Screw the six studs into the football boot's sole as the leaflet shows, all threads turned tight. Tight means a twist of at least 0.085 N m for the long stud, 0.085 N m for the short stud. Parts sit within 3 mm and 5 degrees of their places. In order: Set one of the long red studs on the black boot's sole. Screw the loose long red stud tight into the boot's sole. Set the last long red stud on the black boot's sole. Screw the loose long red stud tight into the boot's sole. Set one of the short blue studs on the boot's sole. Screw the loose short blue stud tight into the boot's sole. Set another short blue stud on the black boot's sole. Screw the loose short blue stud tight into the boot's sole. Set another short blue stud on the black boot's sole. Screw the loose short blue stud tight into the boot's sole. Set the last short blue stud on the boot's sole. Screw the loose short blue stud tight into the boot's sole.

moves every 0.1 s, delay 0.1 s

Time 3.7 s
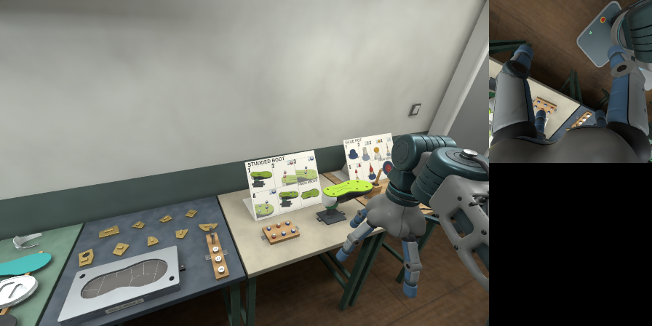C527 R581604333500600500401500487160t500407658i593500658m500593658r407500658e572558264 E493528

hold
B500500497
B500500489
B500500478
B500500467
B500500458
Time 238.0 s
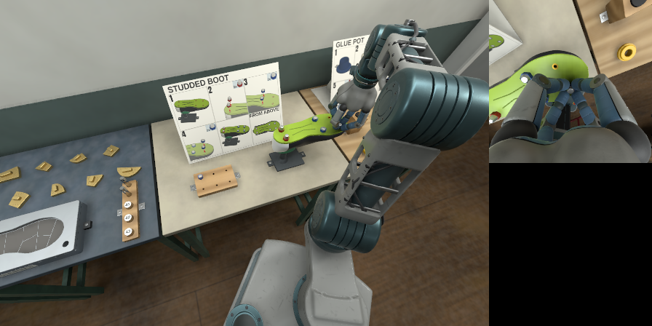C557 R581626370500600500544500410013t500484657i516500657m500516657r484500657e560548302 E525557

R500501500500545500500
R500501500500537500500
R500502500500530500500
R500501500500523500500
R500501501500518500500e488503505
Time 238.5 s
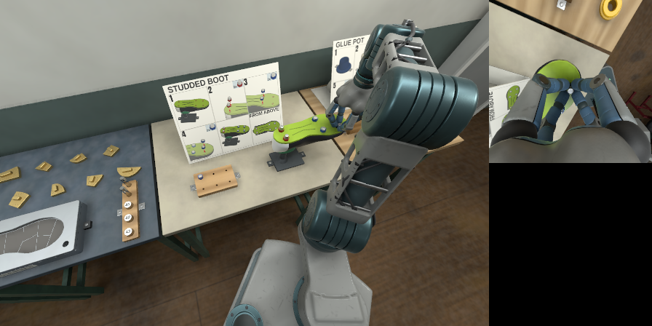C557 R581626370500600500483500401013t500484657i516500657m500516657r484500657e557548303 E525557

R500502500500511500500
R499502500e491502503
hold
Rt500510495i484500491
hold
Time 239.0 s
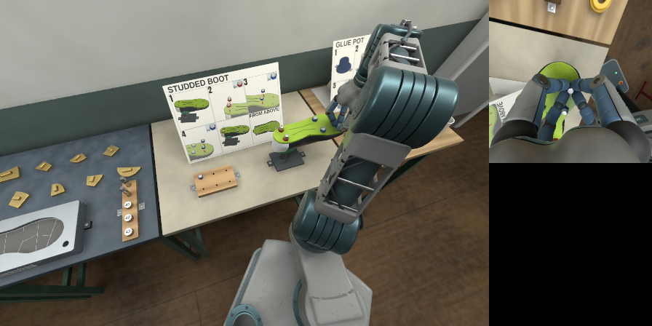C557 R581626370500600501474501404013t500484657i515500657m500517657r484500657e554549304 E525557

R499501500t500506497i490500495m500488494r510500494
R499500500t500501499i498500499m500498499r502500499
R499497500t500498500i502500500m500502500r498500500
R499493500t500496500i504500500m500504500r496500500
R500488500t500499500i501500500m500501500r498500500
R501483500t500494500i507500500m500506500r493500500
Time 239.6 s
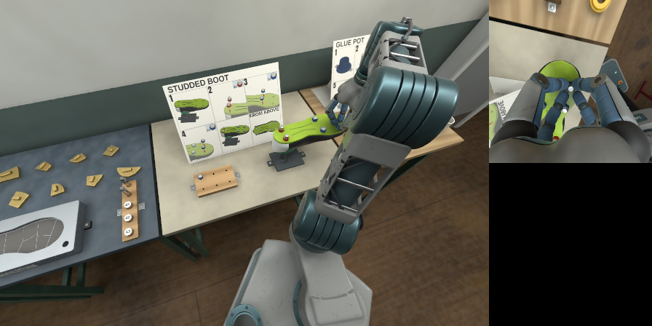C557 R581622370500600500474500404020t500481657i518500657m500520658r481500656e554549303 E525557

R501483500t500490501i511500500m500510500r490500501
R500490500m500509500
hold
Rr497500500
Rt500499500
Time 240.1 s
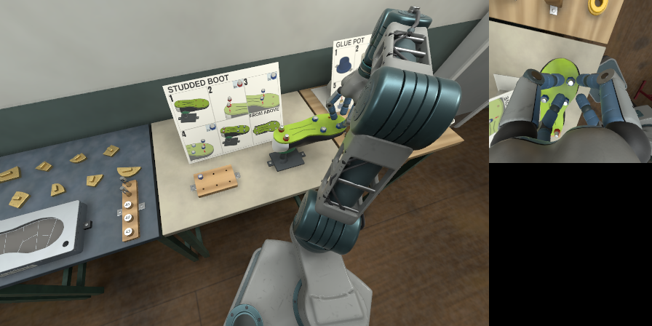C557 R581618370500600500474500404039t500471658i529500657m500529658r471500657e554549303 E525557

Ri501500500r499500500
Rt500493502i511500503m500507502r489500503
Rt500475506i530500506m500526506r470500506
Rt500457504i571500496m500547504r429500496
Rt500446499i580500483m500555499r420500483
Rt500461495i567500476m500544494r433500476
Rt500476494
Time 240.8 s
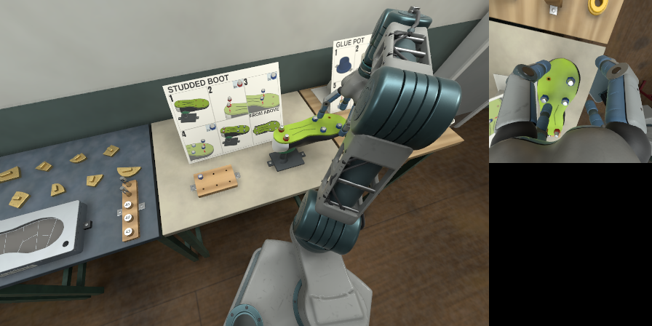C557 R581618370500600500474500404136t500421662i598500655m500576662r402500655e554549303 E525557

Ri516500488
Rm500504499r494500495
R499499500t500502500m500497500
R494495498500493500500t500512500m500488500
R485489496500483500500t500512500i501500499r499500499
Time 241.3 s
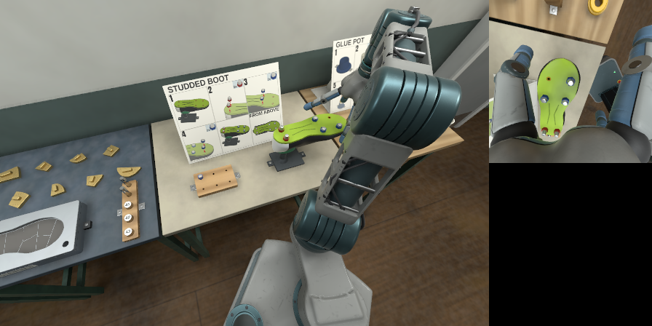C557 R581618370500600500474500403160t500408658i623500639m500592658r377500639e553549303 E525557

R472488490500472500500t500511500m500489500
R461490485500463500500t500511500m500489500
R452494477499455500500t500512500m500489500
R446498472499448500500t500511500m500489500
R444501468500445500500t500511500m500489500
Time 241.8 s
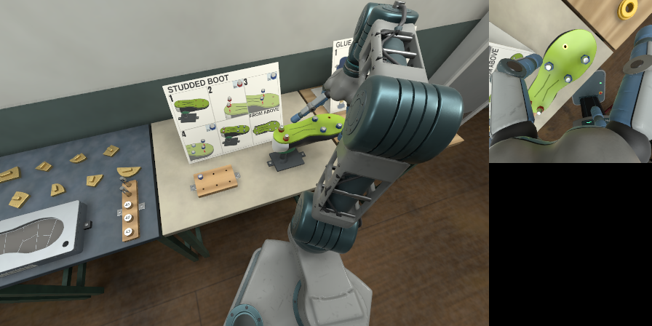C557 R563614362500600500536500407126t500428658i624500638m500574658r376500638e544545290 E525557

R443503467500445500500t500511500m500489500
R443506469499445500500t500511500m500489500
R441509472499445500500t500511500m500489500
R440511477499445501500t500512500m500489500
R439512482499445501500t500512499m500488500
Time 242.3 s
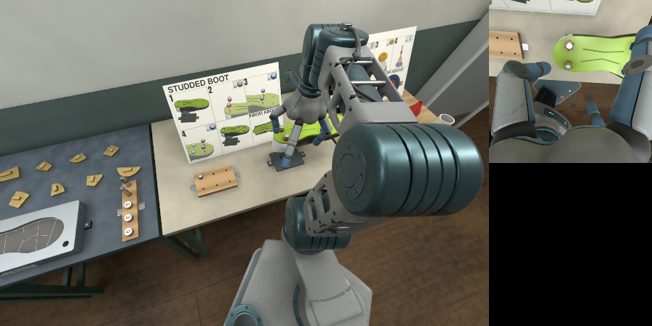C557 R533617346501600501598499481095t500445658i624500638m500558658r376500638e539545273 E525557

R438514488499445500500t500512489m500488498
R437516493499445500500t500512479m500488488
R438518497499445501500t500513473m500488480
R438520500500445501500t500511480m500487472
R439523502500445501500t500511489m500488479
